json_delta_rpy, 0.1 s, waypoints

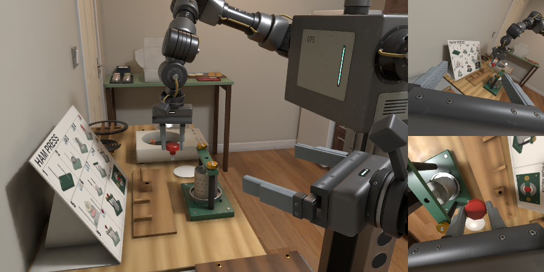R 528 -112 1011, 1 0 -100, 97 -26 1, 41. L 497 419 1179, 45 -89 -7, -89 -45 9, 110. Camera 716 763 1364, -29 -89 -34, -95 30 2

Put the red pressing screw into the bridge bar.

{"right": {"position": {"x": -34.5, "y": 23.1, "z": 25.1}, "rotation": {"roll": 0.2, "pitch": 0.7, "yaw": 30.3}, "grip": 0.30}, "left": {"position": {"x": -0.2, "y": 0.1, "z": 0.0}}}
